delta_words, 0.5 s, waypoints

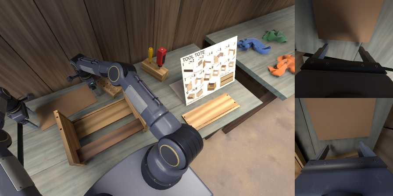R -348 716 554, 1 100 0, -59 0 81, 100. L -644 715 335, 0 100 0, 59 0 -81, 100. Base. Head -38 56. Camera 745, 0 83 56, 100 0 0

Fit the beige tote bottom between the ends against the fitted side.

R left 2 down 19 tipaway 0 L right 1 down 19 away 1 tipaway 0 B500500500 E500500
